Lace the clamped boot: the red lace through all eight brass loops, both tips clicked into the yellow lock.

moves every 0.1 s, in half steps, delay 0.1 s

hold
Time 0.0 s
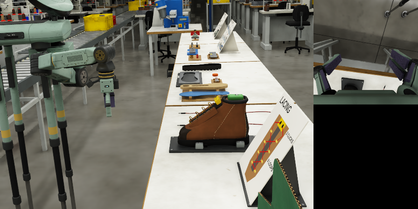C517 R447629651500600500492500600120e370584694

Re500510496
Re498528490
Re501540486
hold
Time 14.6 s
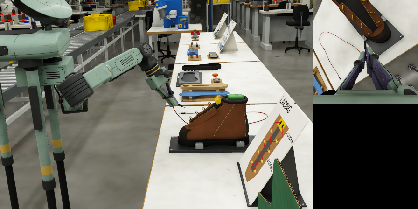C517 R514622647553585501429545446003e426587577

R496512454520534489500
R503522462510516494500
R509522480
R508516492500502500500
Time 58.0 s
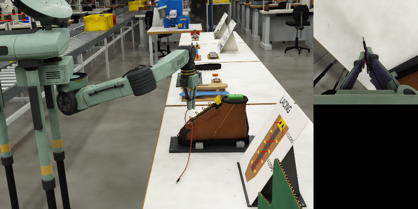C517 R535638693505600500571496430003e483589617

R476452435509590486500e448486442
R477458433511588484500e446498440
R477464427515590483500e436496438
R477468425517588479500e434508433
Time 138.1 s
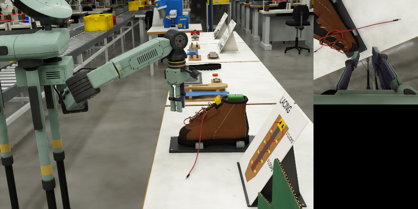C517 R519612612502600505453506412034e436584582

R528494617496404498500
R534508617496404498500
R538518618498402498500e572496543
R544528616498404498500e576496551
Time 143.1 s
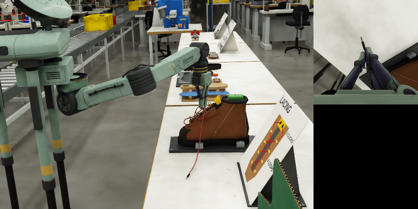C517 R548633682505600500569496428001e483588618

R478442451507590486500e451462460
R478448447511590482500e454486452
R480456443513588480500e450492448
R478462439515588477500e448504444
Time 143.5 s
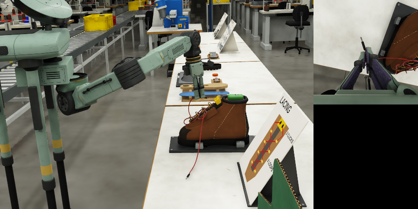C517 R543620671515599499510497401001e473581608

R478466441517586475500e446508444
R478472439523584473500e436506444
R478478437525582471500e428504445
R478484437529580467500e436532442
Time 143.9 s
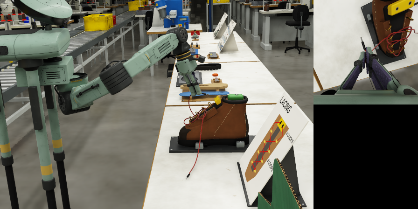C517 R539613659533595497451514414001e461581596

R482490437533576465500e436544442
R485496433533566467500e430542447
R487502433529554473500
R494512444519534483500
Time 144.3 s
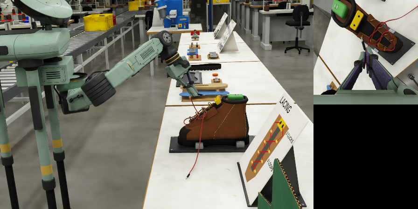C517 R535611645552585495422546457001e447588584

R502522456508516490500
R509522478502504498500
R508516492500502500500
R508510500
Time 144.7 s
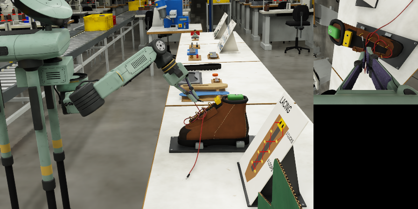C517 R535614636559581494421556475001e439594579

hold
hold
R500500500
hold
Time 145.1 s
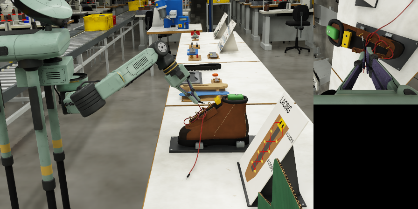C517 R536615636559581494421556475001e440595579

hold
hold
hold
R500500498514492503500
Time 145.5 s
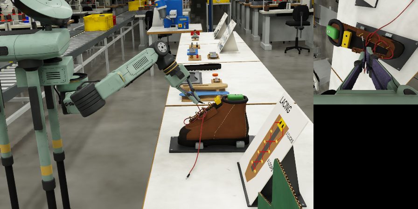C517 R536615636559581494421556475001e440595579

R502500498526484507500
R504502494530482507500
R506504496528484507500
R504504496518490505500
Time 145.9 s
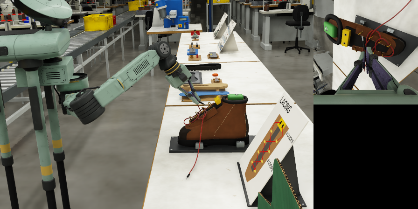C517 R537615635555583510421556476001e439602577

R502502498510494502500
R500500500504498500500
R500500500
hold
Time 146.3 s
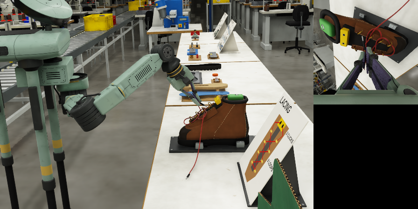C517 R537616635553583521421556477001e439607576

hold
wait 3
R502500502
R504502502
R506504498
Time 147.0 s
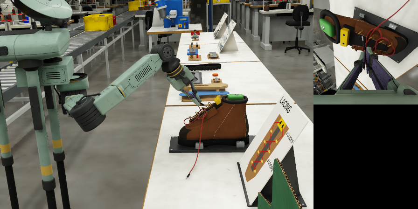C517 R537616635553583521421556477001e439606576

R506504496
R508504494
R512504492498502500500
R514504491496502500500
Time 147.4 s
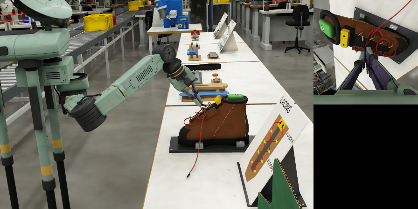C517 R539617634553583521421556477001e440607576

R514502491494504498500
R512504492498506498500
R512506494502510498500
R514506493506520494500
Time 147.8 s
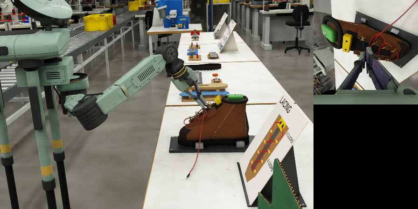C517 R542617633554583517420556478001e441606577

R514504493510530492500
R510502494510530494500
R510500494508524496500
R508500494506520496500
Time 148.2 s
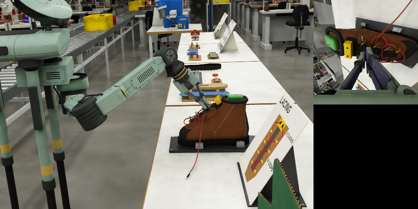C517 R544618631559580512420560496001e440606577

R508502494506520496500
R506502492508524496500
R508500490508526496500
R504500490506522496500
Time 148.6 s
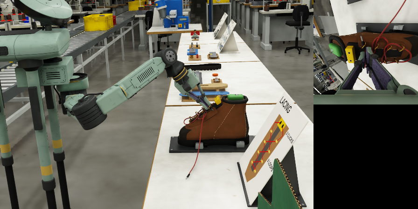C517 R546619630563578506422562511001e440605577

R502500492504512498500
hold
hold
hold
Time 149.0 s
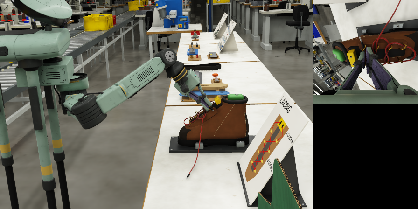C517 R547619629564577503425562522001e440605577

hold
R500500498498500500511
hold
hold
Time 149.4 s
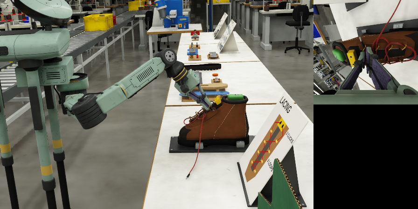C517 R547619629564577502425562522004e440605577

R500500498500500500500
hold
R498496498
R492490498
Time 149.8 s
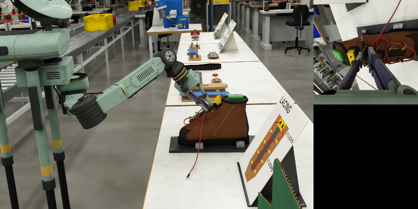C517 R547619629564577502425562521012e440605577

R488484500496492502500
R484480501490482506500
R486484501486476507500
R490490504486476507500
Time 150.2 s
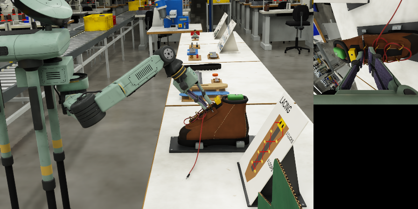C517 R545616628563578503423562515012e439603577

R494494504490482508500
R496496502494490504500
hold
R498500500500498500500
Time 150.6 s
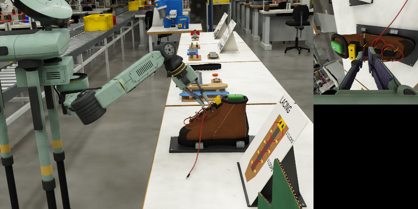C517 R543614629559581505419559500012e440601577

hold
R500500500
hold
hold
R504498490502496510512
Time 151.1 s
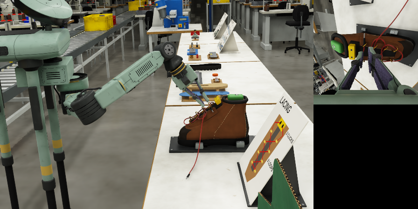C517 R543614629559581505419559499012e440601577

R509496476505492520500
R518494461511486530500
R520492451515482539500
R522490447516478545500
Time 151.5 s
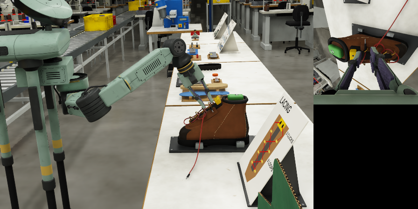C517 R546613622540590516409541494024e447599581

R522494449516478545500
R519506465514480541500e578468555
R515516481513482537500e572472557
R510520494507488526500e554482546
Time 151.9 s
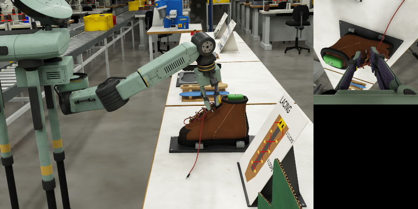C517 R550613614511595529403516484024e460594589

R506518500503494516500e531490529
R502510500502496510500e517490519
R502504500e508490510
hold
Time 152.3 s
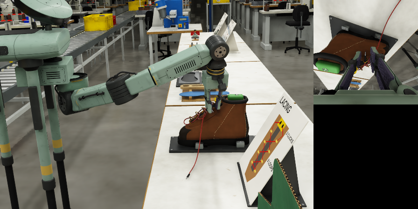C517 R551616614498595533402505479024e468591597

hold
hold
R500508500500500500489
R502514504
R502518506
